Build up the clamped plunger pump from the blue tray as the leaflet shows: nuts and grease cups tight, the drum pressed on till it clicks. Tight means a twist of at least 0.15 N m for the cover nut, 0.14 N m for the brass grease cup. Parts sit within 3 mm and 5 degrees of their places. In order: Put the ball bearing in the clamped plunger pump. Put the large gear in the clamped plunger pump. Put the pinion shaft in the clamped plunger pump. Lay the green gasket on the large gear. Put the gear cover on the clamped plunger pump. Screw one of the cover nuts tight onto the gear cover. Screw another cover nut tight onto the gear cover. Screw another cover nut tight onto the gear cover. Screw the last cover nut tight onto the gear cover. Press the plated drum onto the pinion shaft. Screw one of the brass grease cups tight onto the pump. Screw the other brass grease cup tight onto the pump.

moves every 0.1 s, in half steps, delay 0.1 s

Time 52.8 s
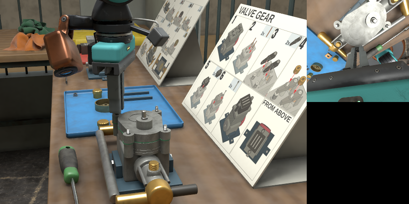C520 R483566419500600500474500403009

R500502500502644499500
R499502498502648499500
R499502499501648499500
R498502499500648500500
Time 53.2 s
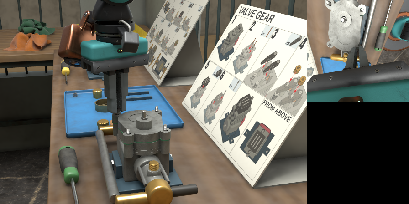C520 R483567419500600500419500442009

R498502499500648500500
R500502500500648500500
R500502500500648498500
R500502500500648498500
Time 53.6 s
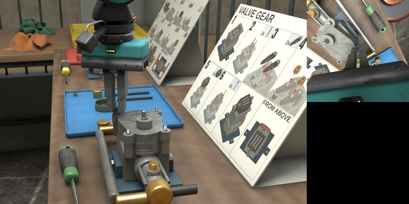C520 R483567419499600500405499531009

R500502500499648498500
R500502500499648498500
R500502500499648499500
R500502500498648499500
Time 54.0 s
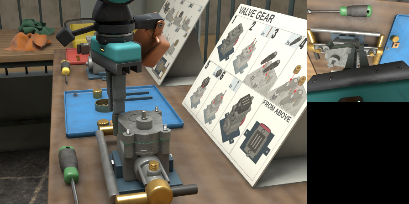C520 R483567419499600500459500591009

R500502500500648500500
R500502500500648498500
R500502500500648498500
R500502500499648498500
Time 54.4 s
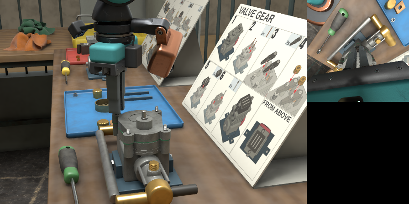C520 R483567419500600500539500592009

R499502498500648500500
R499500498500648500500
R498500499500650500500
R498500499499650502500
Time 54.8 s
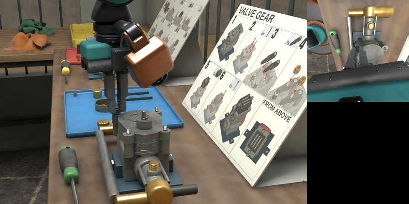C520 R483567419500600501594500533009

R500500500500648502500
R500500500500644502500
R500500498498610500500
R499500498500566500500
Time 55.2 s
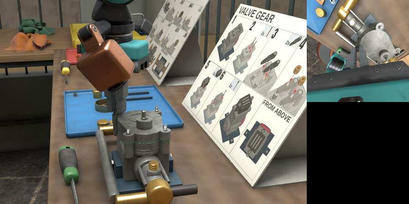C520 R483567419500600500589500454009

hold
R499500498500508500500
hold
hold
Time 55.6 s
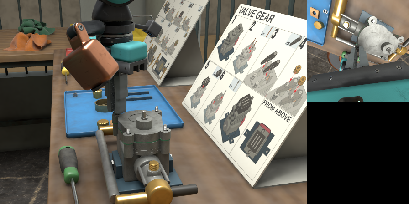C520 R483567419500600500578500438009

R499500498499500498510
R499500498499500498508
hold
hold
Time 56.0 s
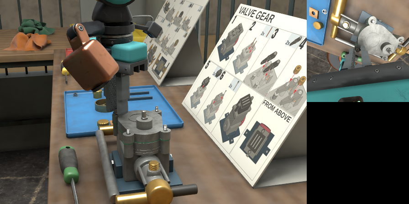C520 R483567419500600500578500437017

R498498501500484500500
R498498501500440500500
R497498500500396500500
R497498499500368500500
R497498499500358500500
